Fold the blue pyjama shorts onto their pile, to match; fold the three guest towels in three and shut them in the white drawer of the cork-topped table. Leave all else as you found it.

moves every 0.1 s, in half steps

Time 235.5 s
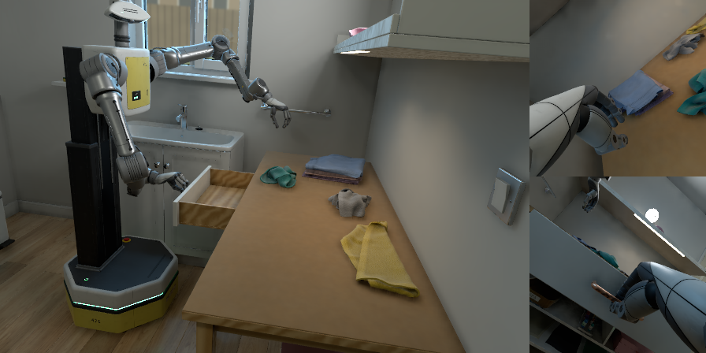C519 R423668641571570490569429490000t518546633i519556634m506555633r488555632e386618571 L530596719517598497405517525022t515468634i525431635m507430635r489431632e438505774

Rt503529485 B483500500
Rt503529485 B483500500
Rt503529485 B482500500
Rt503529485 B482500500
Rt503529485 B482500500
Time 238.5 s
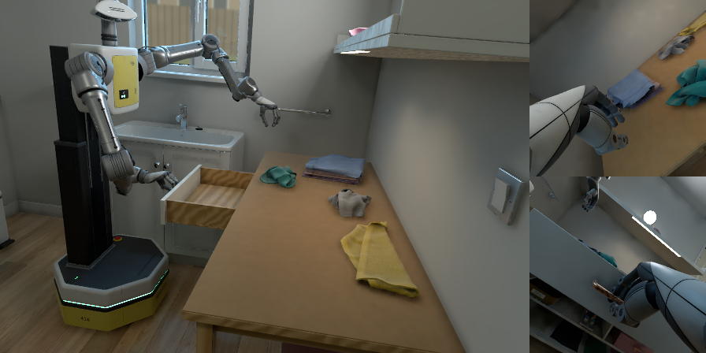C519 R411669643571570490569429490000t518544632i529560635m505554633r489556632e372618572 L517596720517598497405517524022t515468634i525431635m507430635r489431632e425505776

Rt499492501i500507500m500509501r500508500
Rt498488501i499510500m500513502r500511499
Rt498487502i497511501m501514502r500512499
Rr500510500
Ri498504500m501505501r500507501
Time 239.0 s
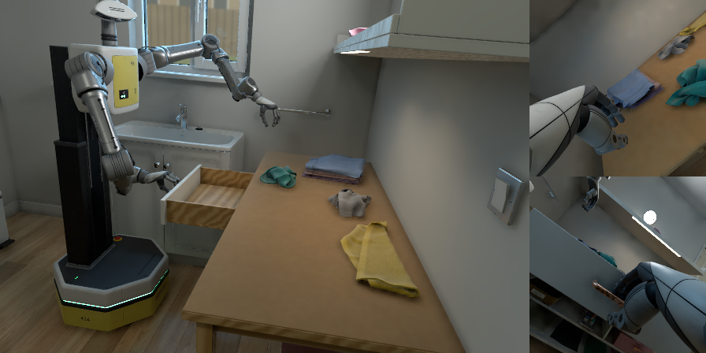C519 R411669643571570490569429490027t515528634i526573636m506571635r489572631e372618573 L518596720517598497405517524022t515468634i525431635m507430635r489431632e425505776

Rm500503501
Ri499500500
Rt500501501m500503501
Rm500503501
Rm500504501
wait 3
Rm500504501
Rm500505501
hold
hold
R481484500t500499500m501505501e484504493
R466468502t499496499i500504499m501509500r500504500e467510485
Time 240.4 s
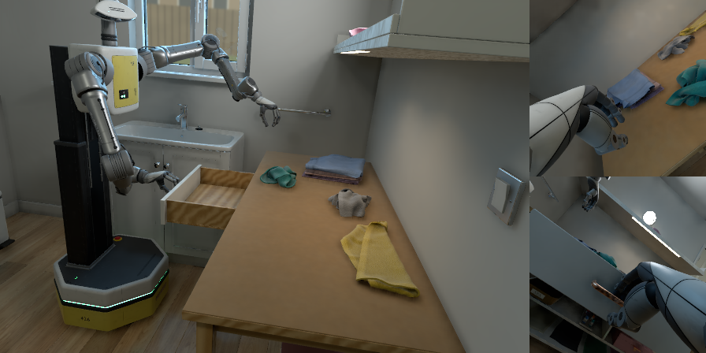C519 R410668643571570490569428490030t515528635i525573636m507575636r489574632e371618572 L518596720517598497405517524022t515468634i525431635m507430635r489431632e425505776

R467442500501500506500i500504500m500505500e459506469
R480420494501500513500m500500499e458500456
R490402485503500520500t500499500e450494446
R499396479504498521500m500498500e444496448
R507396481501494521500e448496459
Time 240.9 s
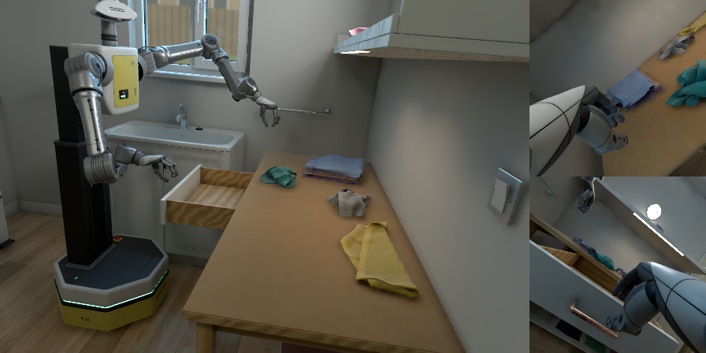C519 R405648641561579491578439489037t514524634i525577636m507578635r489578632e359619562 L518596720517598497405517524022t515468634i525431635m507430635r489431632e425505776

R517402489498490523500e462500477
R540406501496486524500e486502497
R564410507493480523500e533494508
R582420515493478523500e581480513
R592434518493478523500e606466514
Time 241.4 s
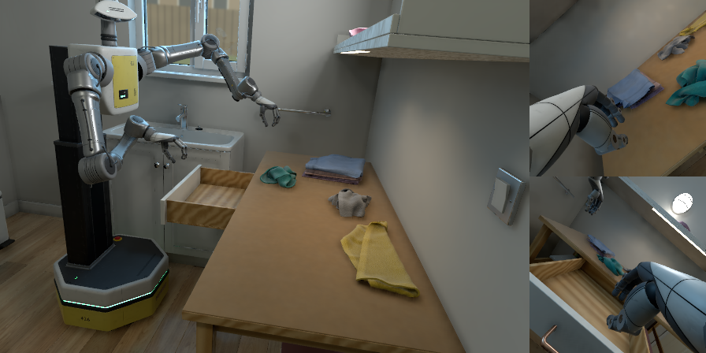C519 R417626641543590495590457503037t514524634i525577636m507578635r489578632e362617560 L517596720517598498405517524022t515468634i525431635m507430635r489431632e425505776

R591456521494478520500e600460508
R585476522495478518500e584458502
R580490523497480514500e570460499
R581496525500482512500e564460500
R585498527499482510500e562460501
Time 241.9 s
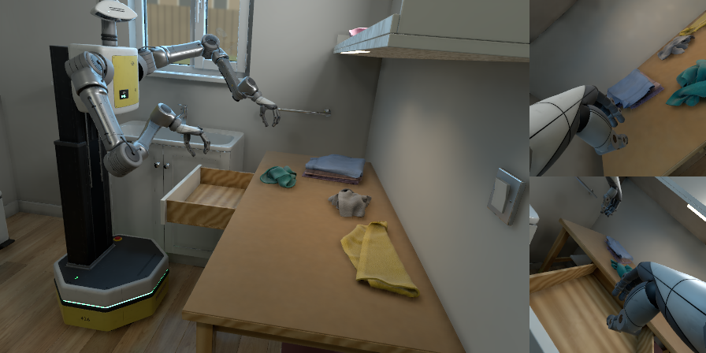C519 R439620648528596497594473522037t514524634i525577636m507578635r489578632e383607562 L517596720517598498405517524022t515468634i525431635m507430635r489431632e425505776

R587498530499482510500e561458507
R587498533501482509500e561456514
R589498536502482511500
R590498538502482511500
R591498540501482509500
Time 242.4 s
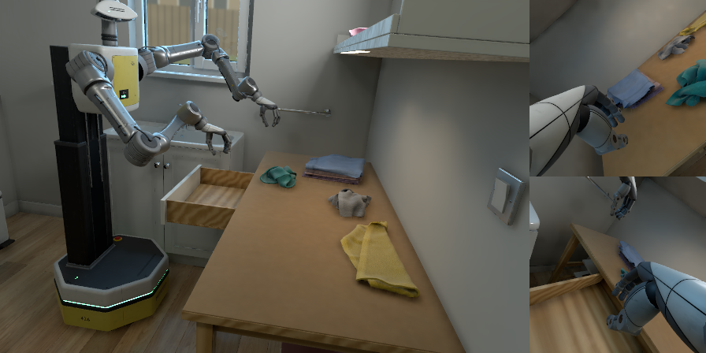C519 R461620657519598500591483537037t514524634i525577636m507578635r489578632e399596567 L518596720517598498405517524022t515468634i525431635m507430635r489431632e425505776

R593500543499484510500
R595500547499484510500e563448548
R596498548501482509500e563444555
R597498550501482509500e558444563
R599498553502484511500e558442577
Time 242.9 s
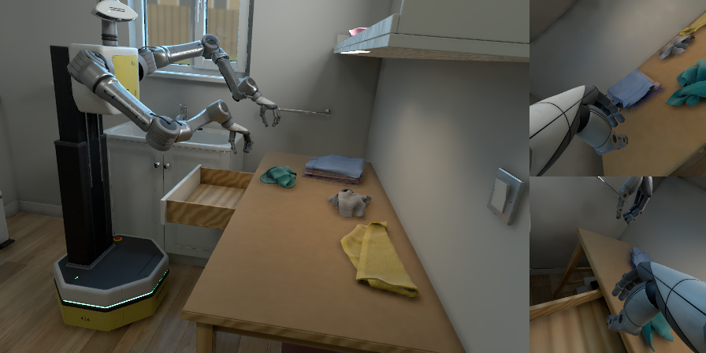C519 R485620670509600501585492552037t514524634i525577636m507578635r489578632e414583579 L518596720517598498405517524022t515468634i525431635m507430635r489431632e425505776

R598498554501484509500e555438588
R581498546500486507500e545438580
R561498533500490504500e533448567
R533498515
R511500503
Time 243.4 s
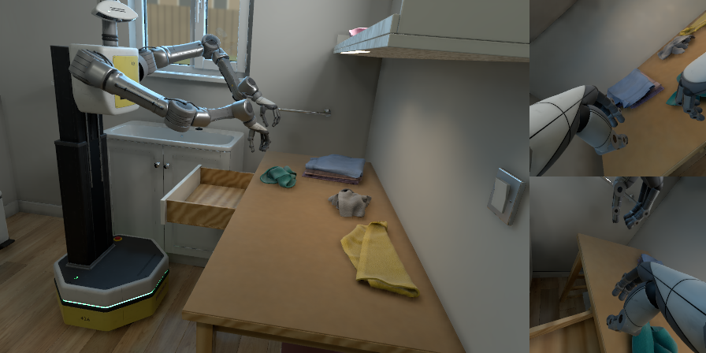C519 R503620681501600501579498561037t514524634i525577636m507578635r489578632e424570596 L518596721517598497405517524022t515468634i525431635m507430635r489431632e425505776

hold
hold
hold
hold
hold
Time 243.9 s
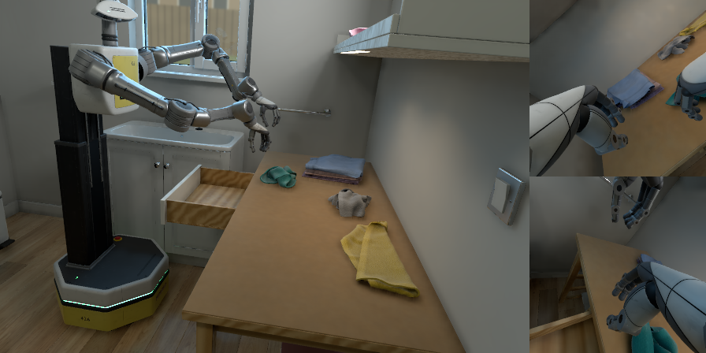C519 R503620680502600502580497560037t514524634i525577636m507578635r489578632e424570596 L518596720517598497405517524022t515468634i525431635m507430635r489431632e425505776

R498500497
hold
hold
hold
B502500500
B510500500
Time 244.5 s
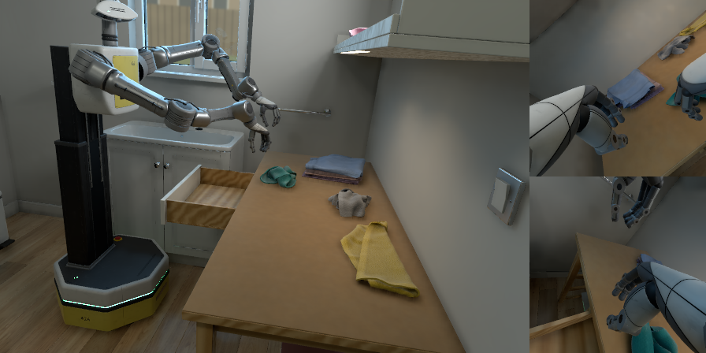C519 R504620680502600502580497560037t514524634i525577636m507578635r489578632e424570596 L518595720517598497405518524022t515468634i525431635m507430635r489431632e425505776

B520500501
B531500501
B539500501
B544500501
B546500501
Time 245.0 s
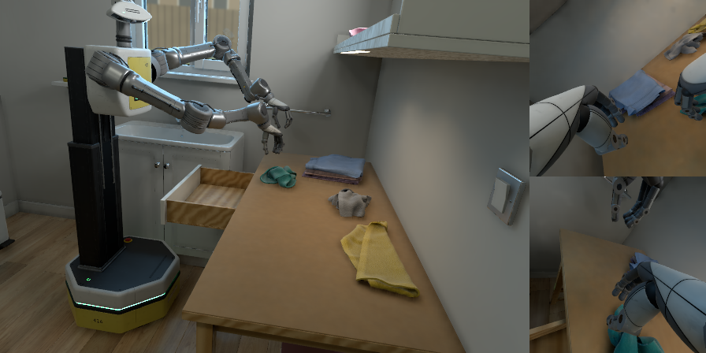C519 R522621678502600502580497560037t514524634i525577636m507578635r489578632e440570595 L536596718517599498404517524022t515468634i525431635m507430635r489431632e441505774

B545500501
B542500501
B535500501
B527500501
B516500501
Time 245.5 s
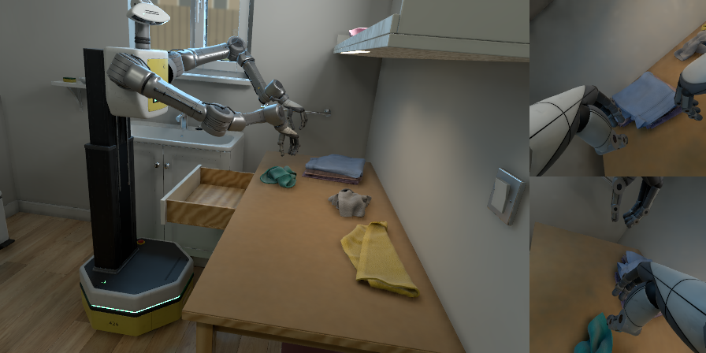C519 R540621676502600502579497561037t514524634i525577636m507578635r489578632e460570592 L554596717517599498404517524022t515468634i525431635m507430635r489431632e459505772

hold
hold
hold
hold
hold
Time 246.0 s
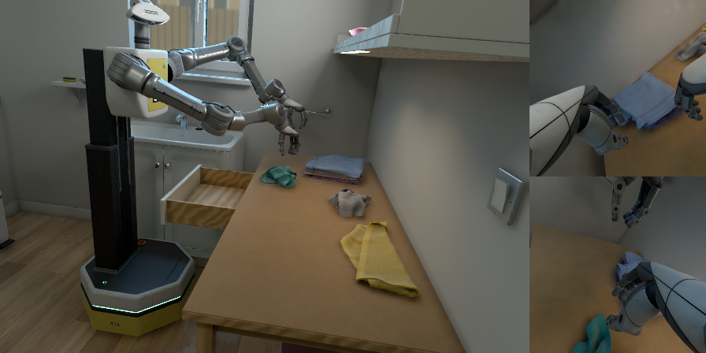C519 R540620677502600502579497561037t514524634i525577636m507578635r489578632e461570592 L553595717517598498404518524022t515468634i525431635m507430635r489431632e461505772

hold
hold
hold
hold
hold
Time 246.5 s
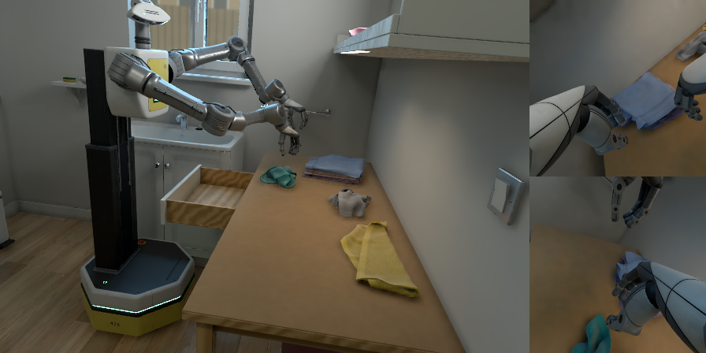C519 R540620677502600502579497561037t514524634i525577636m507578635r489578632e462570592 L554595717517598498404517524022t515468634i525431635m507430635r489431632e461505772

R499506498
R501516497
R500530496
R500536496
R500540496
